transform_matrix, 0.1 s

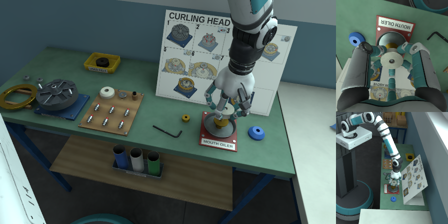R 643 -17 96, 0 0 -100, 10 99 0, 51, tips 0 -34 147, 32 -10 147, 20 28 146, -19 26 147, -32 -11 147. Base. Camera 231 -207 542, 45 49 -75, 76 -65 3
matrix: -0.995 0.103 -0.001 0.643 0.103 0.995 -0.003 -0.017 0.001 -0.003 -1.000 0.096; gripper: 0.051; thumb: 0.000 -0.034 0.147; index: 0.032 -0.010 0.147; middle: 0.020 0.028 0.146; ring: -0.019 0.026 0.147; little: -0.032 -0.011 0.147
base: 0.000 0.000 0.000

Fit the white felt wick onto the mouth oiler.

matrix: -0.982 0.189 -0.003 0.643 0.189 0.982 -0.003 -0.017 0.002 -0.004 -1.000 0.090; gripper: 0.047; thumb: 0.000 -0.032 0.146; index: 0.031 -0.010 0.146; middle: 0.019 0.027 0.146; ring: -0.017 0.024 0.146; little: -0.030 -0.010 0.146
